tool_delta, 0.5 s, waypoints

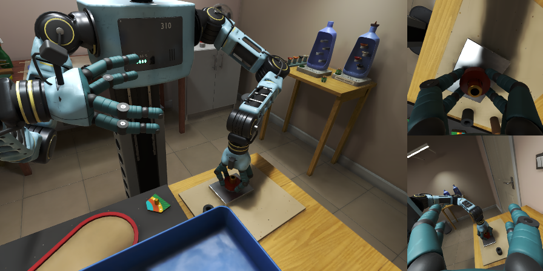R -98 160 365, 87 7 48, 42 37 -83, 112, tips 19 -66 131, 19 66 131, -19 66 131, -19 -66 131. L 118 535 539, -1 100 0, 88 0 -48, 33, tips 19 24 130, 19 -25 131, -19 -25 131, -19 24 131. Base. Camera 1381, 3 55 83, 100 -5 0

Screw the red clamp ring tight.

R500500500500500500500 L500499500500501635485t499480493i500532486m500531487r500469486 B500500500
